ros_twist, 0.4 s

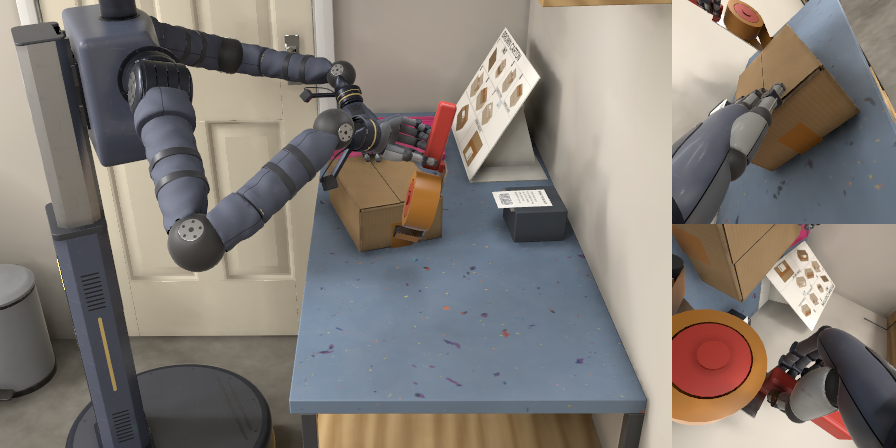R 518 -428 248, 82 -44 -36, 41 90 -15, 16, tips 16 31 125, 21 62 126, 4 61 126, -12 60 122, -28 58 109. L 563 -15 68, 7 -22 -97, 12 97 -22, 29, tips 56 -104 74, 27 -144 97, 4 -153 102, -18 -145 98, -40 -124 85. Base. Camera -173 -1654 889, 33 81 -49, 92 -39 -4

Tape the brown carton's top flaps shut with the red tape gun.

right_twist: {linear: {x: -0.036, y: 0.060, z: -0.011}, angular: {x: -0.04, y: -0.66, z: 0.68}}
right_gripper: {position: 0.001}
right_thumb: {thumb_x: -0.002, thumb_y: -0.001, thumb_z: 0.000}
right_index: {index_x: 0.000, index_y: 0.000, index_z: 0.000}
right_middle: {middle_x: 0.000, middle_y: 0.000, middle_z: 0.000}
right_ring: {ring_x: 0.000, ring_y: 0.000, ring_z: 0.000}
right_little: {little_x: 0.001, little_y: -0.003, little_z: -0.001}
left_twist: {linear: {x: 0.000, y: 0.000, z: 0.000}, angular: {x: 0.00, y: 0.00, z: 0.00}}
left_gripper: {position: 0.014}
left_thumb: {thumb_x: 0.000, thumb_y: 0.000, thumb_z: 0.000}
left_index: {index_x: 0.002, index_y: -0.001, index_z: -0.001}
left_middle: {middle_x: 0.000, middle_y: 0.000, middle_z: 0.000}
left_ring: {ring_x: 0.000, ring_y: 0.000, ring_z: 0.000}
left_little: {little_x: 0.000, little_y: 0.000, little_z: 0.000}
cmd_vel: {linear: {x: 0.000, y: 0.000}, angular: {z: 0.000}}
